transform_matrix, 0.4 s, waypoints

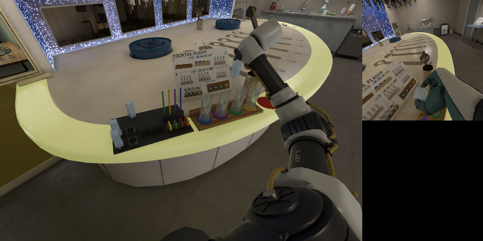R 487 -687 345, 71 -2 -71, -3 -100 0, 18, tips 15 23 124, 15 66 126, 6 45 62, -10 43 56, -22 41 51. Base. Head -35 41. Camera 64 -56 595, 60 -43 -67, -58 -81 0
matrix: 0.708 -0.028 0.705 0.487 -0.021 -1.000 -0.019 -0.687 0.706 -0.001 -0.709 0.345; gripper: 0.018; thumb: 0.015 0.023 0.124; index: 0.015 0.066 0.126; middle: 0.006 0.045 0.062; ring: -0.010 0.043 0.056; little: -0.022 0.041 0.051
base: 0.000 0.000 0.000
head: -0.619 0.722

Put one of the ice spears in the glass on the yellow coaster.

matrix: 0.694 -0.215 0.687 0.443 -0.145 -0.977 -0.159 -0.827 0.705 0.010 -0.709 0.330; gripper: 0.002; thumb: 0.016 0.032 0.123; index: 0.016 0.058 0.124; ring: -0.010 0.044 0.055; little: -0.021 0.041 0.051
head: -0.617 0.722
